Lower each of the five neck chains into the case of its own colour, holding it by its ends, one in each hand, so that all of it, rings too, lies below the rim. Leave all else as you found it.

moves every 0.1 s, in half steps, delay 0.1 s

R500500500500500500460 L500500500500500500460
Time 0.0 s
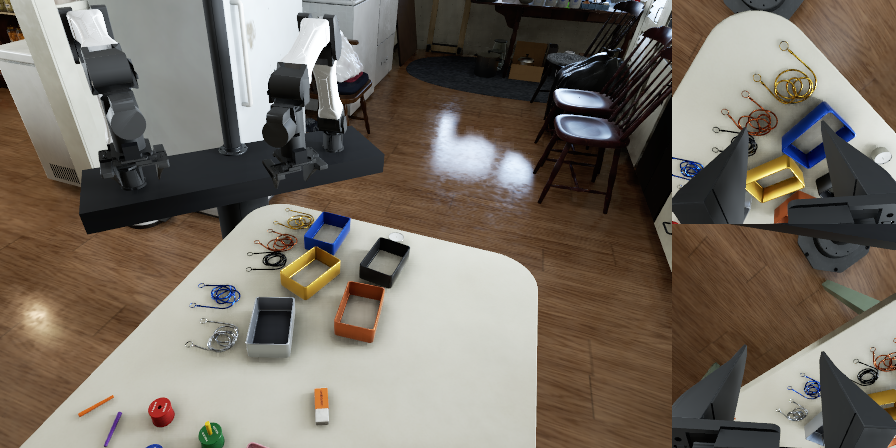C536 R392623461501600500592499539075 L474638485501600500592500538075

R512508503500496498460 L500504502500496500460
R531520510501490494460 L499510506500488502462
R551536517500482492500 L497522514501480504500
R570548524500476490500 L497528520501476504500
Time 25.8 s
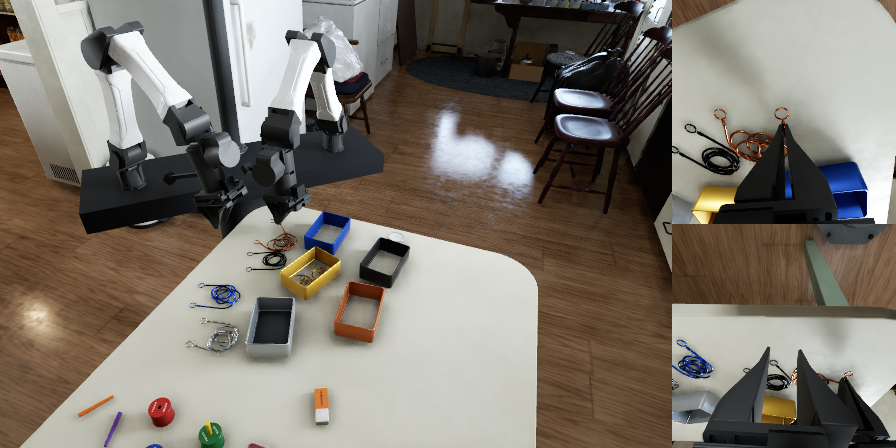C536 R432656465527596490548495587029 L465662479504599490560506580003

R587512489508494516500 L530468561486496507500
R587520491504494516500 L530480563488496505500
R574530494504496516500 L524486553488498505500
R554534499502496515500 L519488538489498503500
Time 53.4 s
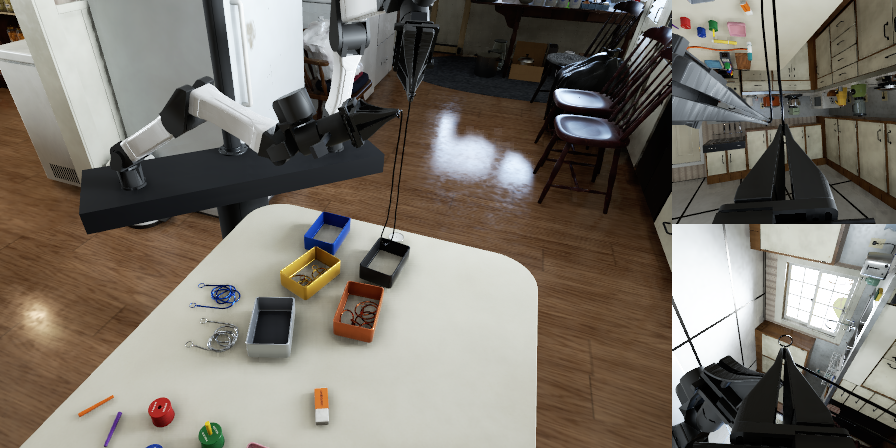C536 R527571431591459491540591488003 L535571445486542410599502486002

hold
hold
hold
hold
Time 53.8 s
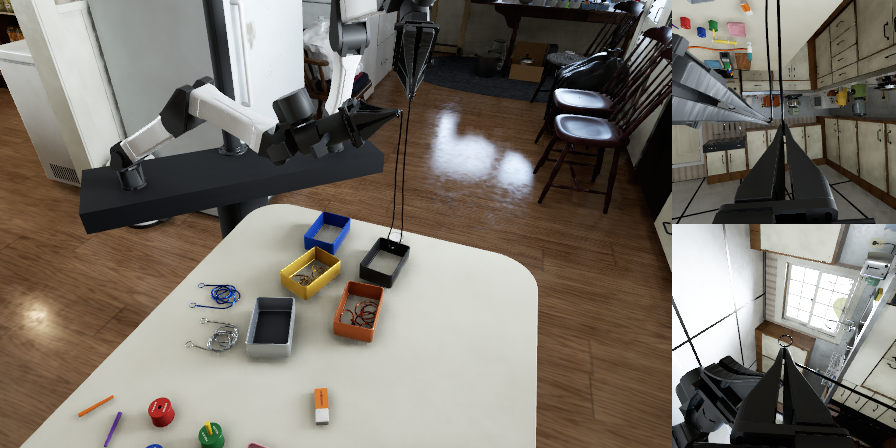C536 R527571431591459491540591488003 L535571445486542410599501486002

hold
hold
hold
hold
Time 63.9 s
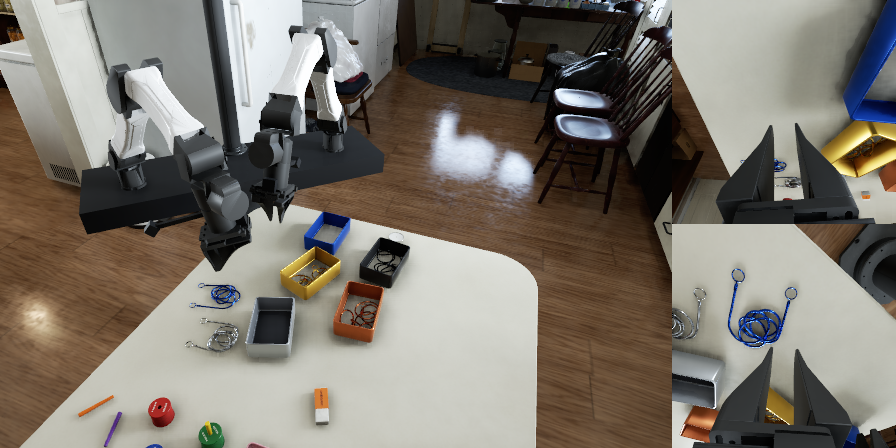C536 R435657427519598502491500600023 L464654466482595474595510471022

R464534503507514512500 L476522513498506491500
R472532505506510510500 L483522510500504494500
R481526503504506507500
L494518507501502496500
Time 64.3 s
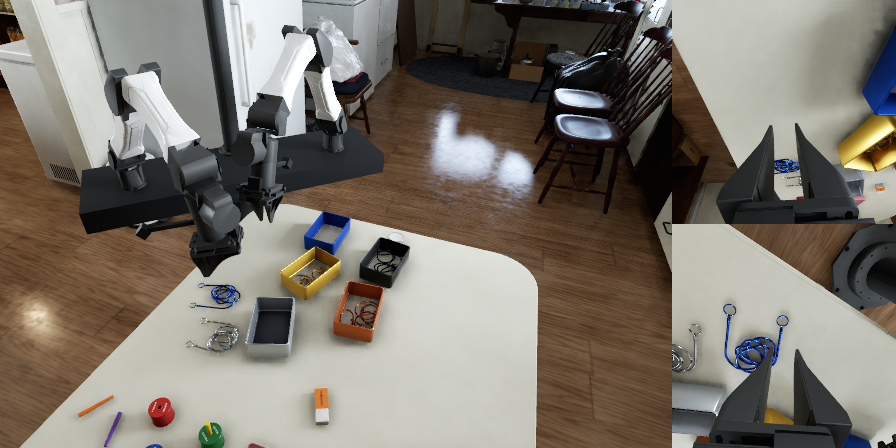C536 R429661427514599504499496600023 L459655467485595471594504466022

R489514501503504505500
hold
hold
R493518494500510502506
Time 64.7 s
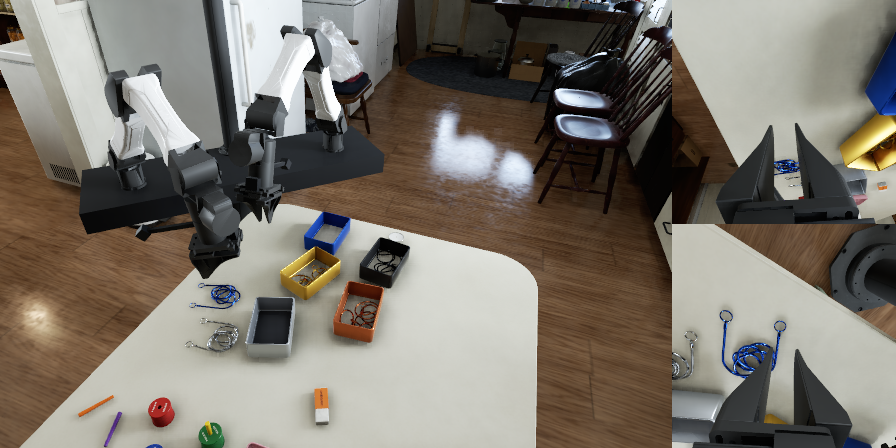C536 R429662427513599505500495600023 L458656467486595471594503465022

R492526490500520502500
R492534490499526504500
R491536496501528504500
R492534500501528504500
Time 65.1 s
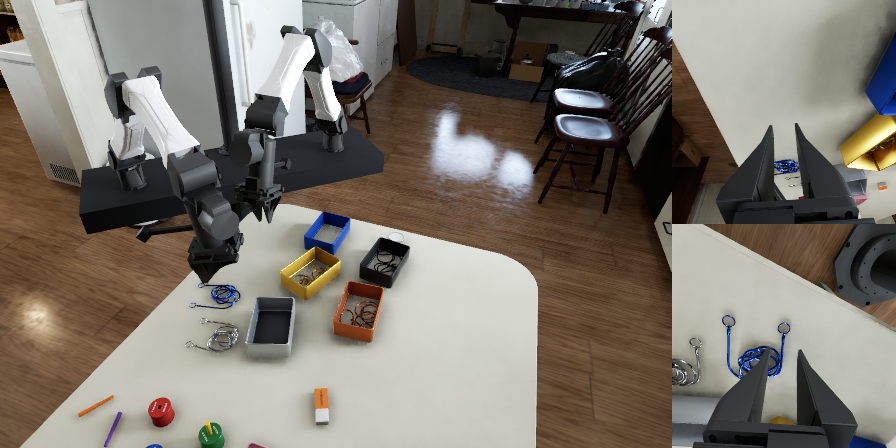C536 R429664426514599502509497600029 L458656467486595471594504465022

R492528500501524502500
R492526500501516502500
R492526500
R491526502
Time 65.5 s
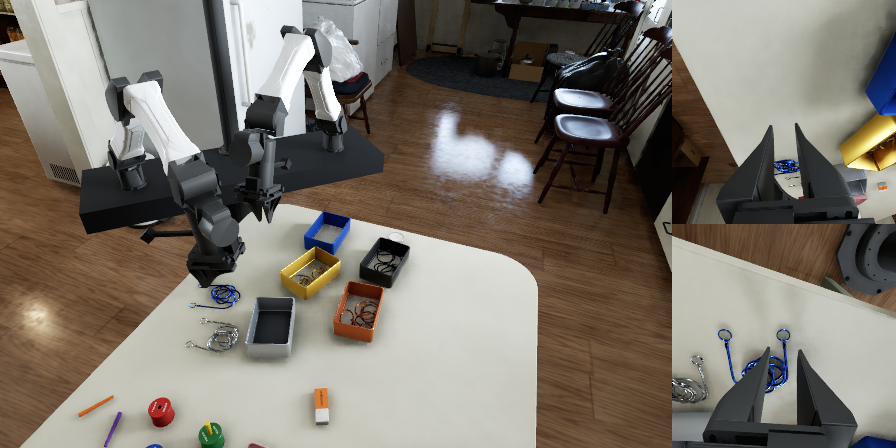C536 R429667425514599500522497597029 L458656467486595471594504465022

R491526504
R488526505503504505500
R488526507505504505500
R490524508
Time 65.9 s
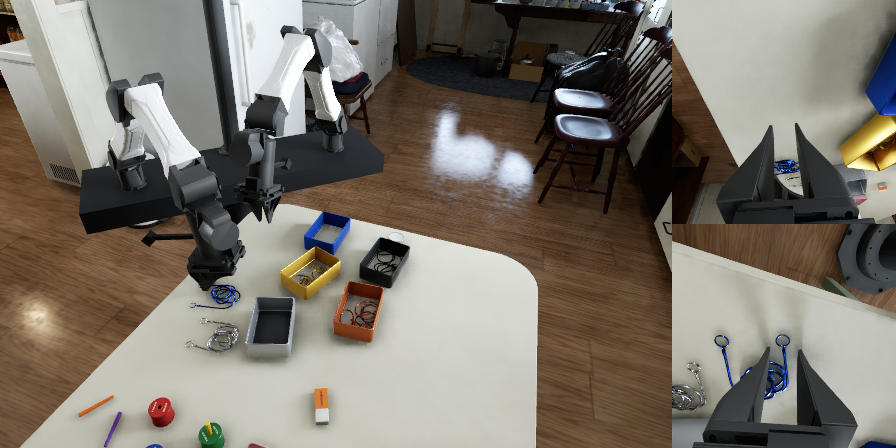C536 R429669426514599500523497597029 L458656467486595471594504465022

R490524508505502505472
hold
hold
hold
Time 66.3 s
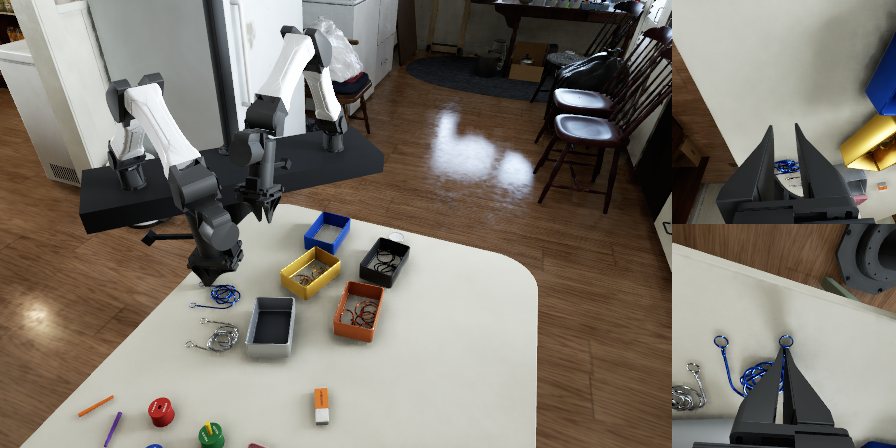C536 R429669426513599500523497597003 L458656467486595471594504465022

hold
hold
R491498502500516502500 L505514503502500499500
R494474499496530501500 L512512501502502500500
R500452498494544500500 L518510500502504500500
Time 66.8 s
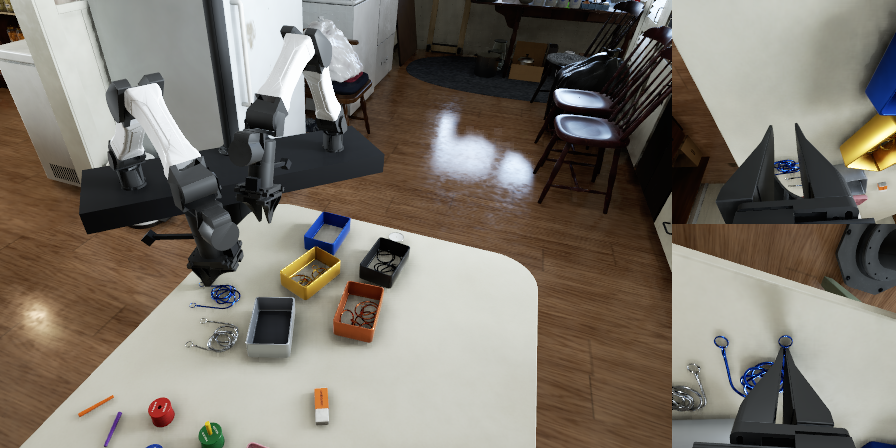C536 R429669426513599500525497597003 L459656467486595471594504466022

R509436496490552498500 L526506496501504502500
R520430501489560495500 L533502490500502502500
R533432508489562493500 L536496486498502501500
R541446525493564494500 L536494486497504503500
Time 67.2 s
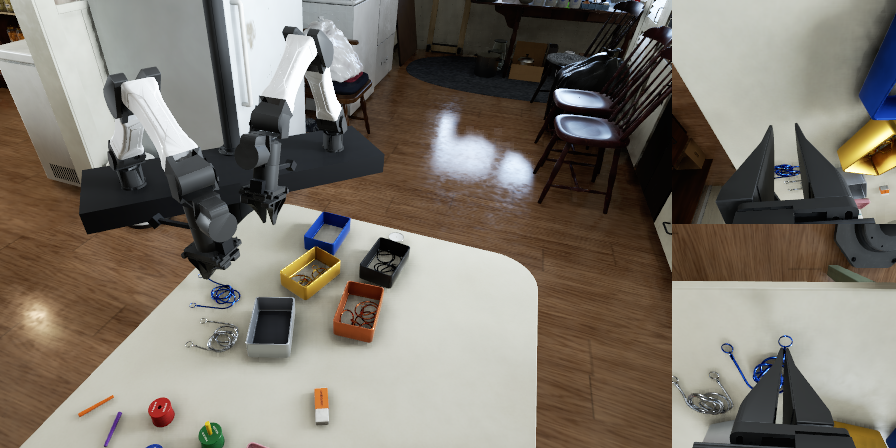C536 R430663427511599494554499584003 L462657467484595472593505464022

R544462538497566495500 L536492486
R544480546500568498500 L536490486495504505500
R541492549504568499500 L536488486493504504500
R536508552505568503500 L536488486
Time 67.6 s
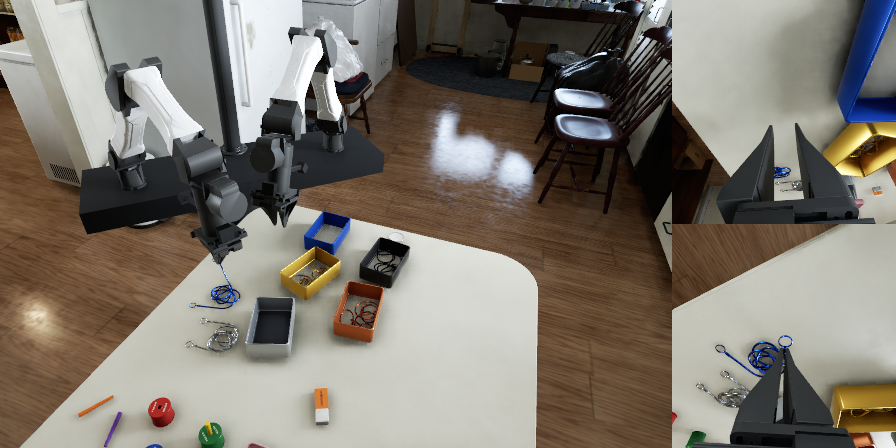C536 R437658433509599489584498554003 L469657465483595472592506462022

R533524549507568506500 L537488484493504502500
R530536545504566507500 L534488486493504504500
R526548537504564509500 L534490486493504504500
R517556531504560509500 L532492487
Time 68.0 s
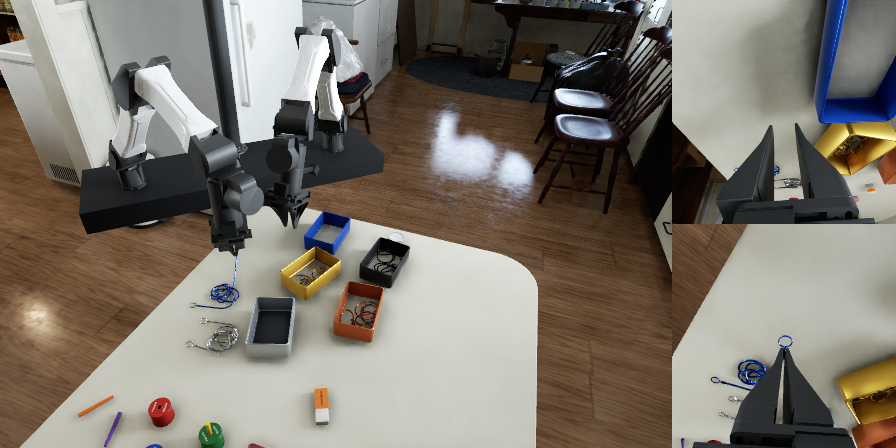C536 R444660441505599488599497514003 L475657463481594471591506460022

R511556521504554509500 L527490490495504503500
R504546516502548509500 L519490490495504503500
R501536511500538508500 L514490493495504503500
R498526508499524506500 L508490494
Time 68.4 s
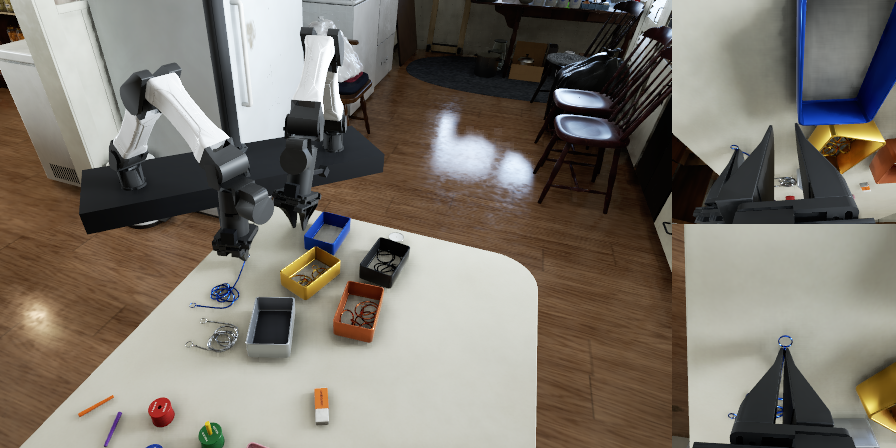C536 R448667445497599490597501478003 L480657461479593470591507458022

R499518506
hold
hold
R497514505501500504512
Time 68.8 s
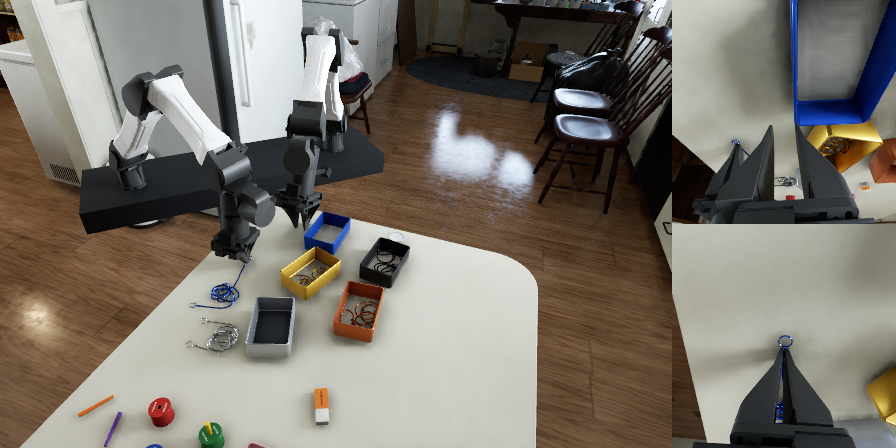C536 R448668445495599489595501468003 L481657461479593470590507458022

hold
hold
hold
hold
hold
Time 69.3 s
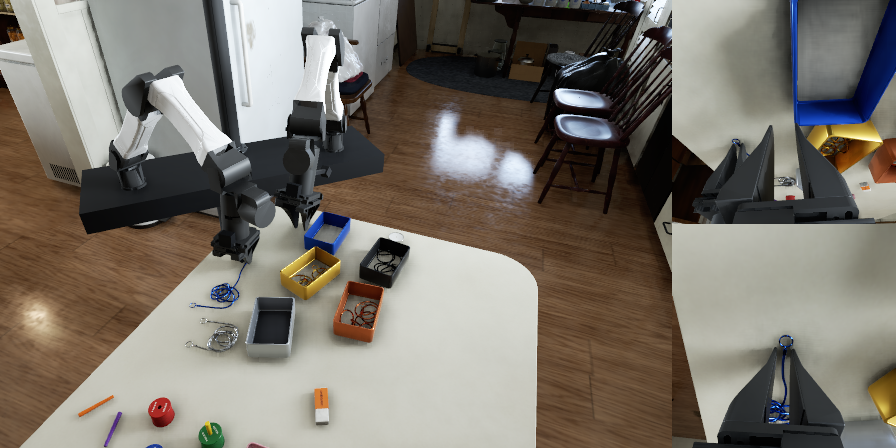C536 R448669445495599489595502468015 L481657461479593470590507458022

R500488502502488500514 L502494499500498500506
R501466496503474497500 L501496502505496497500
R499446487501460494500 L500492502508494494500
R498436477498452491500 L499486496508492494500
R486438457498448491500 L490484491508494494500
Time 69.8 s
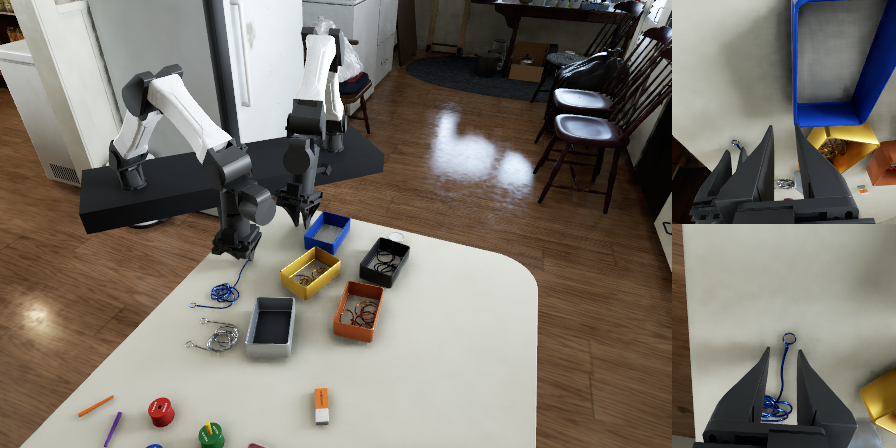C536 R447666445496600491598502481029 L481656462481594472591507459022

R475448442498446491500 L479484493507494496500
R465462434498444493500 L467486492507496496500
R459476432497438495500 L457486489
R459488434499436498500 L448492485505500497500
